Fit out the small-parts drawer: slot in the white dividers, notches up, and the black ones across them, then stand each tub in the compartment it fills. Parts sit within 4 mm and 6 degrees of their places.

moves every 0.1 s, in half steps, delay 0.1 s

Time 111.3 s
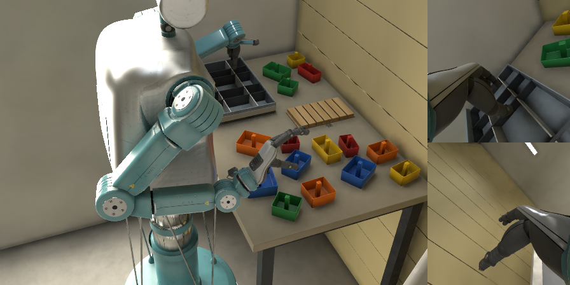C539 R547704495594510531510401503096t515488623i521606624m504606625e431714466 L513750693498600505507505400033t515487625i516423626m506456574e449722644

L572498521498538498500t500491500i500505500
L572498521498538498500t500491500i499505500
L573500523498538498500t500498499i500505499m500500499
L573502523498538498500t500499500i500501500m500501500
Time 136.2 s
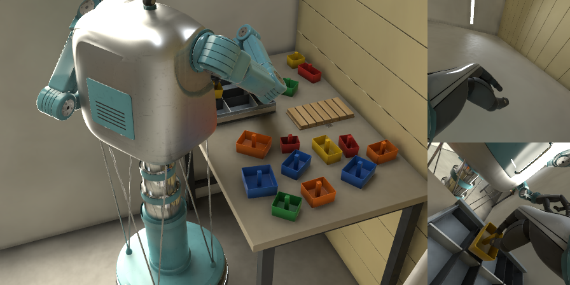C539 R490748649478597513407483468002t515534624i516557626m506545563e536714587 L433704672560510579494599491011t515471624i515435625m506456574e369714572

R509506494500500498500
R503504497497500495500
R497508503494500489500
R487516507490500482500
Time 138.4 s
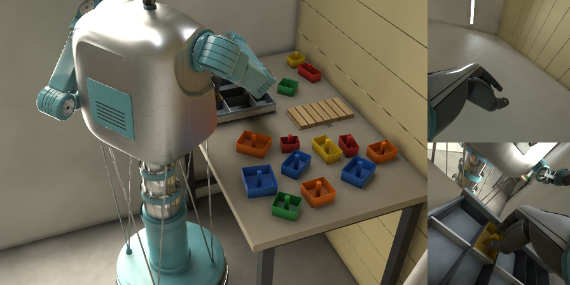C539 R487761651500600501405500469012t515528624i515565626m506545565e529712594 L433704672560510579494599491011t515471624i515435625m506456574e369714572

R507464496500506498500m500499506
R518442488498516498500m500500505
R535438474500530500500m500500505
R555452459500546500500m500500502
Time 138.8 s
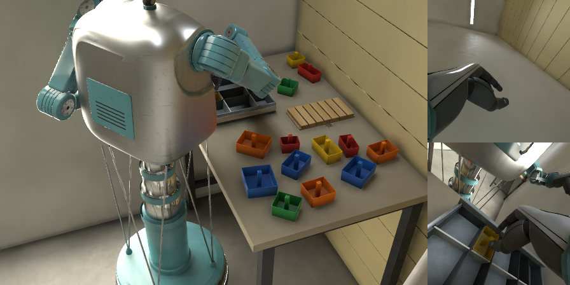C539 R490751649501600501403501477011t515529624i515566626m506543572e532711593 L433704672560510579494599491011t515471624i515435625m506456574e369714572

R566472449498558500500m500500501
R572488445498564502500
R572496445500564502500
R572500445500562500500
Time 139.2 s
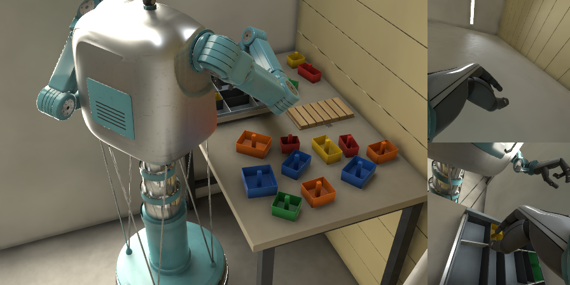C539 R504746638501600501402500519011t515529624i515565626m506543574e545715574 L433704672560510579494599491011t515471624i515435625m506456574e368714572

R572500445500562500500
R570500448498562500500
R570500448498562500500
R572502447500562500500
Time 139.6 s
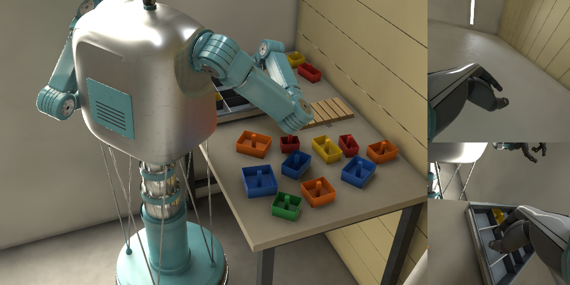C539 R519746626501600500421500561011t515529624i515565626m506543574e552716549 L433704672560510579494599492011t515471624i515435625m506456574e368714572

R572500445500564500500
R570500446500564500500
R570500448500562500500
R572500447500562500500
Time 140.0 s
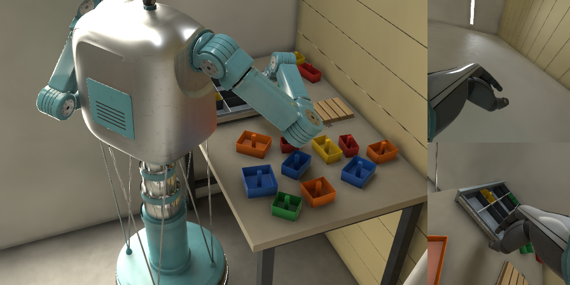C539 R534746615501600500457500590011t515529624i515565626m506543574e554710526 L433704672560510579494599491011t515471624i515435625m506456574e368714572

R572500445500562500500
R570500446500562500500
R570500446500562498500e482464438
R570500448500564500500e474480446
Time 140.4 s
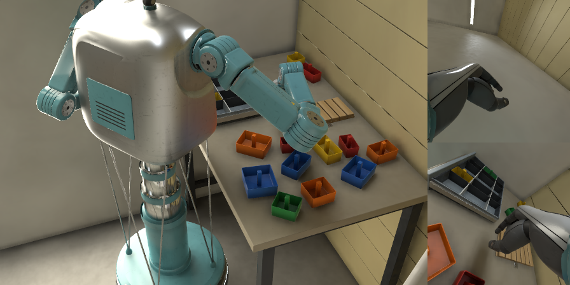C539 R550746603501600500502500600011t515529624i515565626m506543574e553699509 L433704672560510579494599492011t515471624i515435625m506456574e369714572

R572502445498564500500e465498454
R572502445498564500500
R572502445500564500500
R572502445500564498500
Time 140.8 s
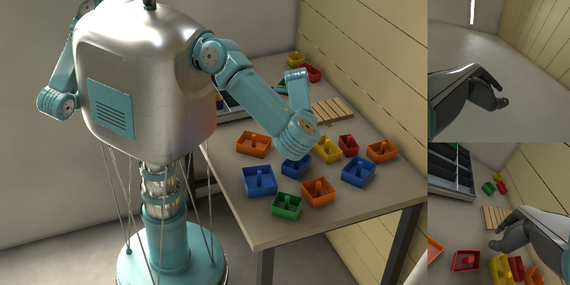C539 R565746592500600500547500588011t515529624i515565626m506543574e546697499 L433704672560510579494599491011t515471624i515435625m506456574e369714572

R571506443498564498500
R571512443498564500500
R566524449500560500500
R556540457500550500500
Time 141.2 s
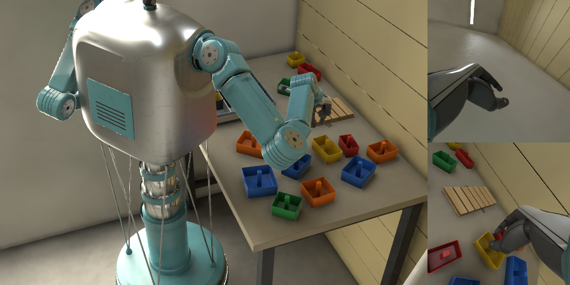C539 R580747580501600500581499558011t515529624i515565626m506543574e538704496 L433704672560510579494599491011t515471624i515435625m506456574e369714572

R538544469498536500500
R519536486498518500500
R505522497500506500500
hold
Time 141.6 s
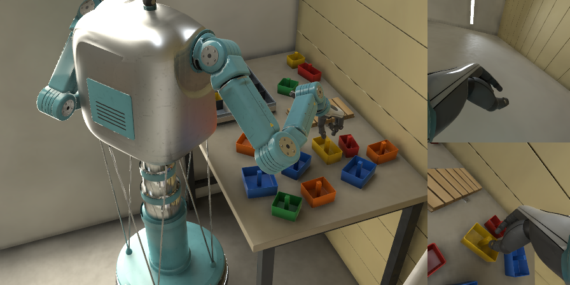C539 R587755574500600500592500539011t515529624i515565626m506543574e534710498 L433704672560510579494599491011t515471624i515435625m506456574e369714572

hold
hold
R498514500500502500500
R498526500t500503500i500496500
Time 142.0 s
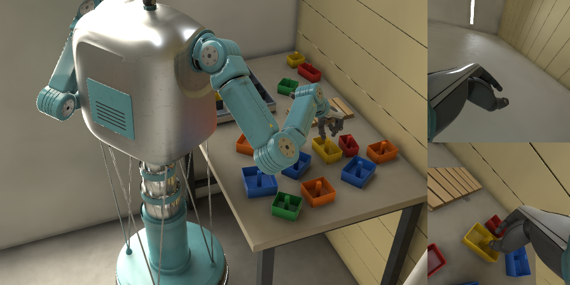C539 R587755575500600500592500539011t515529624i515565626m506543574e533710498 L433704672560510579494599491011t515471624i515435625m506456574e369714572

R498530500t500505500i500494500
R500526500t500505500i501493500
R500520500t500505500i501493500
R500512500t500505500i501493500
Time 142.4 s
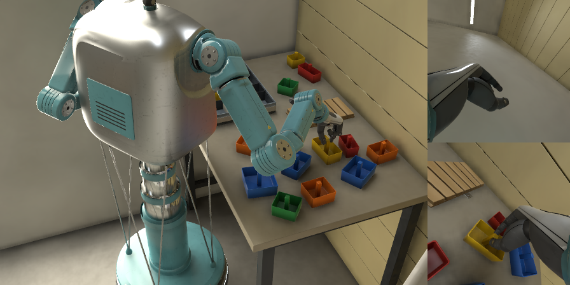C539 R587761575500600500593500538004t515533625i516559626m506543574e531713499 L433704672560510579494599491011t515471624i515435625m506456574e369714572

R500506500t500502499i500496498
Rt501506498i501493497m500500499
Rt501510496i502489495m500500497
Rt501511496
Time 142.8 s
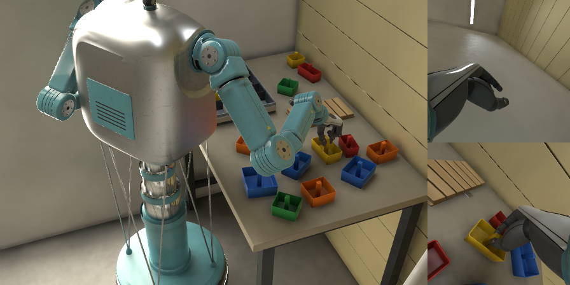C539 R587762575500600500592500538002t515534624i516557626m507543573e531713500 L433704672560510579494599491011t515471624i515435625m506456574e369714572

Rt501510497m500500497
Rm500500497
R500494500m500500497
R500482500e509488496
R500458500m500500497
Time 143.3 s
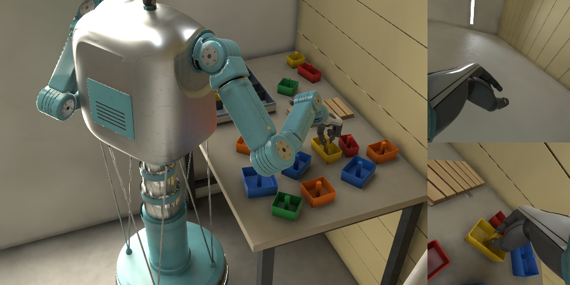C539 R587762575500600500593500538002t515534624i516557625m507544568e531713500 L433704672560510579494599491011t515471624i515435625m506456574e369714572

R497432503500498500500
R485420516500492498500
R467418536500482498500m500500497
R449430556499472496500
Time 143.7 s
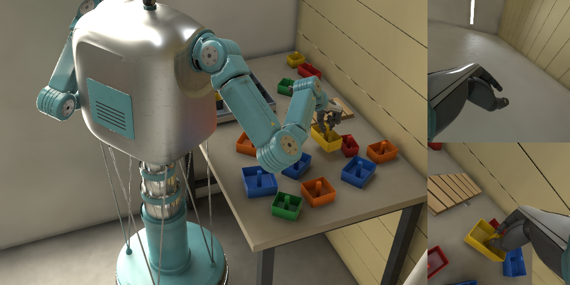C539 R585747577501600500591499542002t515534624i516557625m507544566e535709498 L433704672560510579494599491011t515471624i515435625m506456574e369714572

R438452571499464496500
R436476582499458496500m500501499
R437490588501456494500
R436498590503458493500
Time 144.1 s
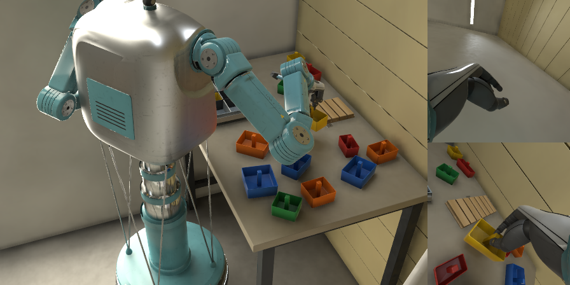C539 R572739592505600500576496565002t515534624i516557625m507544563e544706504 L433704672560510579494599491011t515471624i515435625m506456574e369714572

R431500587503458495500
R426500584503458497500
R422500581503458497500
R418502575503458495500
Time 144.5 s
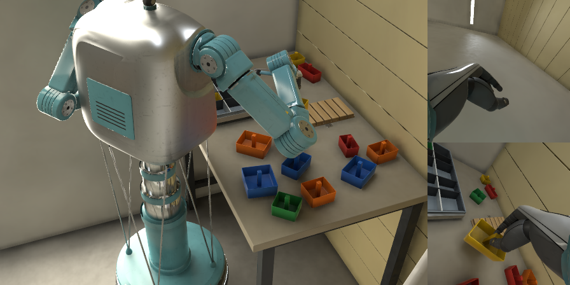C539 R557738611508600503553493585002t515534624i516557625m507545563e548711517 L433704672560510579494599491011t515471624i515435625m506456574e369714572

R415502570505458495500
R415500568505458497500
R415500568505458497500
R417500571505458497500
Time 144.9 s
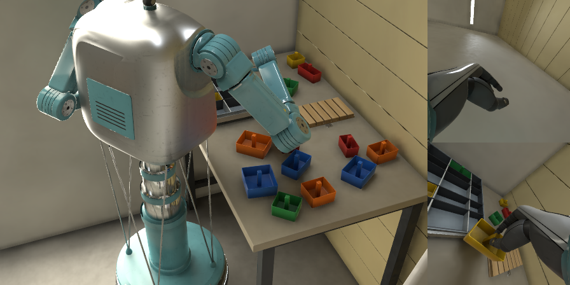C539 R540739626510599509524489596002t515534624i516557625m507545563e547718531 L433704672560510579494599491011t515471624i515435625m506456574e369714572

R420500575506456499500
R423500576506456499500
R425504578506458499500
R430510573506460499500
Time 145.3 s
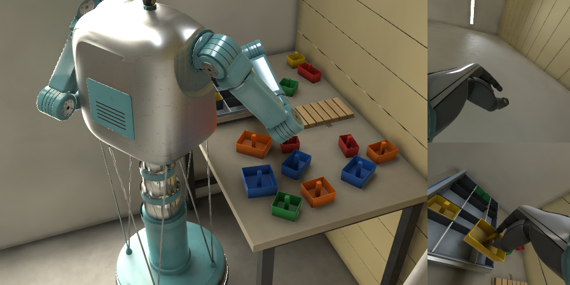C539 R523739643509598516492485599002t515534624i516557625m507545563e545722547 L433704672560510579494599491011t515471624i515435625m506456574e369714572

R438516563506466499500
R455520547504474499500
R475520526502486502500
R490516510502494502500
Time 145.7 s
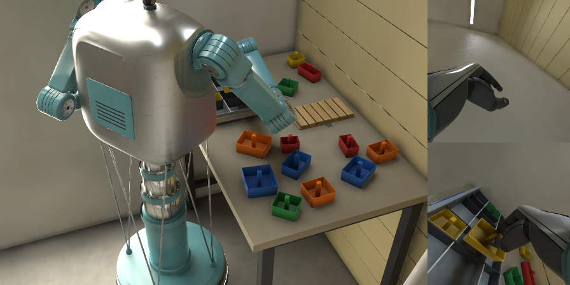C539 R511742655506598520470483594002t515534624i516557625m507545563e542723559 L433704672560510579494599491011t515471624i515435625m506456574e369714572

hold
hold
hold
hold
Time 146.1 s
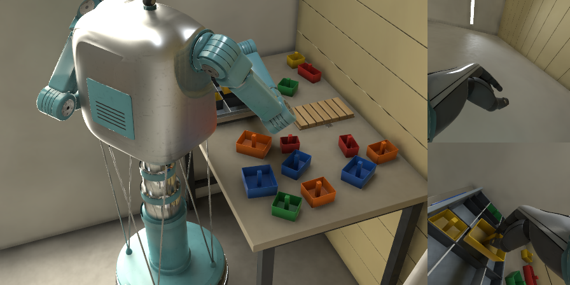C539 R510744656505598521469482593002t515534624i516557625m507545563e541723560 L433704672560510579494599491011t515471624i515435625m506456574e369714572

hold
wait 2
R502512498
R502524498
R500526498
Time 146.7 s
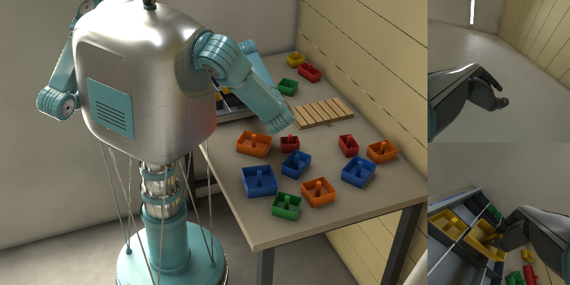C539 R510745656505598521469482593002t515534624i516557625m507545563e541723559 L433704672560510579494599491011t515471624i515435625m506456574e369714572

R498522498
R497514495
R496506491498500500500
R497504495494500501500
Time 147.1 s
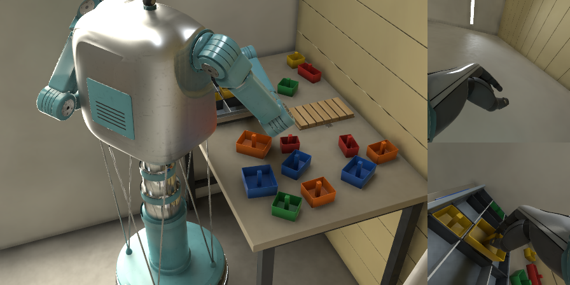C539 R510749655505598521469482593002t515534624i516557625m507545563e540725557 L433704672560510579494599491011t515471624i515435625m506456574e369714572

R498508502490500502500
R503518514484500503500
R506526517477500507500
R506536519477500507500
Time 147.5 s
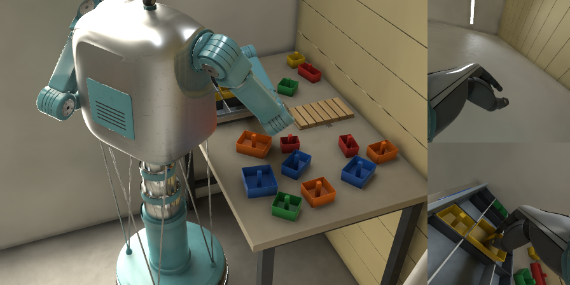C539 R510752655503599514469488594002t515534624i516557625m507545563e540724560 L433704672560510579494599491011t515471624i515435625m506456574e369714572

R503542516480500504500
R502536510488500503500t502511497i502491497
R503524503
R500512500
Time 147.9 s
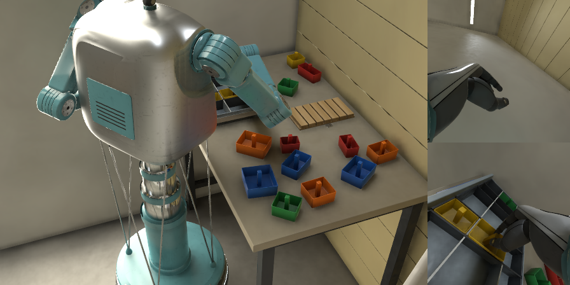C539 R511760658500600500470500595002t515534624i516557625m507545563e538723567 L433704672560510579494599491011t515471624i515435625m506456574e369714572

hold
hold
hold
Rt500505499i500495499
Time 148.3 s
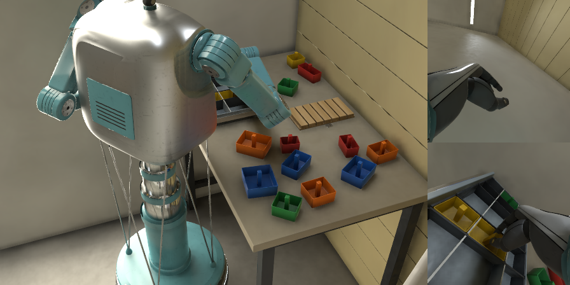C539 R511761658499600500470500595002t516534624i517557625m507545563e538723567 L433704672560510579494599491011t515471624i515435625m506456574e369714572

R500498500t500501500i500499500
Rt500499500i500501500
Rt500498500i500501500
Ri500502499
Rt500497500i500503500
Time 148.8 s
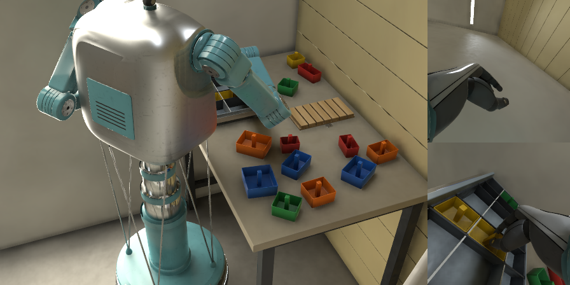C539 R511761658499600500470500595005t516532625i516560626m507545563e538723567 L433704672560510579494599491011t515471624i515435625m506456574e369714572

Rt500496500i499506500m500500502
Rt500497500m500499507
R500494500m500500505
R500484500m500500502
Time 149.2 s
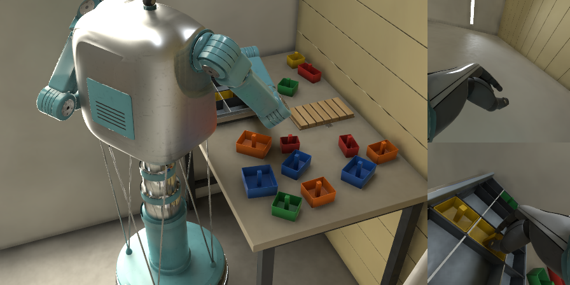C539 R511761658499600500470500595011t515529625i516565626m507544568e538723567 L433704672560510579494599491011t515471624i515435625m506456574e369714572

R507464494500504500500m500500502
R517444486500508500500
R539440473500514500500
R564452455500522500500m499500502
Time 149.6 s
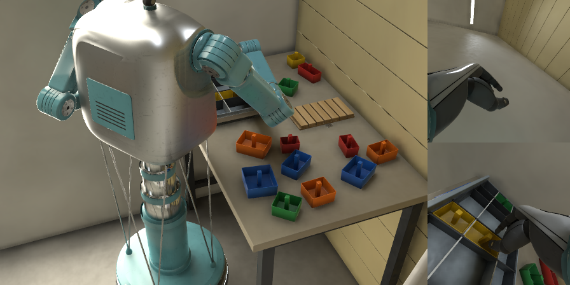C539 R513752656499600500473500596012t515529624i516566626m507544570e540722567 L433704672560510579494599491011t515471624i515435625m506456574e369714572

R581470441500526500500m499500502
R586484436500530500500m500500502
R589494437498530498500m500500502
R589500437498530498500m500500502
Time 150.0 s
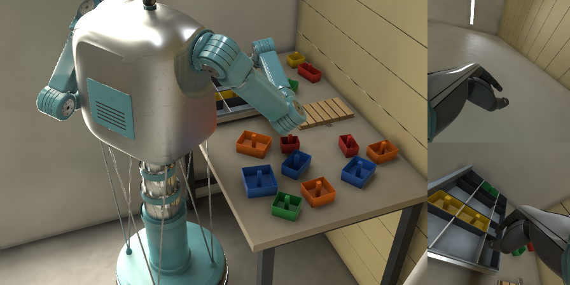C539 R530746643499600501493499600012t515529624i516566626m506544572e547719554 L433704672560510579494599491011t515471624i515435625m506456574e369714572

R589502437500532500500m500500502
R588500436500532500500
R588500436500530500500
R589500437500530500500
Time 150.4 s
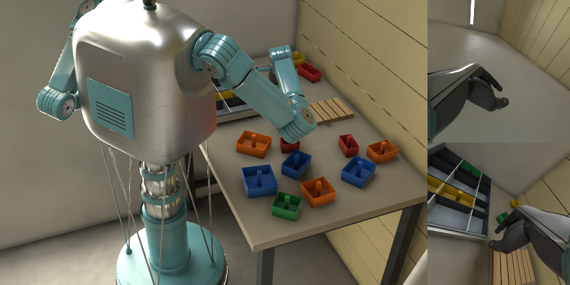C539 R549746630500600500516500599011t515529624i516566626m506544574e552715537 L433704672560510579494599491011t515471624i515435625m506456574e368714572

R589500437500532498500
R588500436498532498500
R588500436498530500500
R588500436500530500500
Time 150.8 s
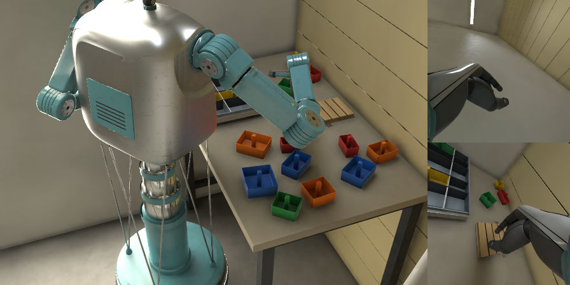C539 R568746616500600500538500592012t515529624i516566626m506544574e554708523 L433704672560510579494599491011t515471624i515435625m506456574e368714572

R589500437500532498500
R589500437500532498500
R588500436500530500500
R588500436500530500500
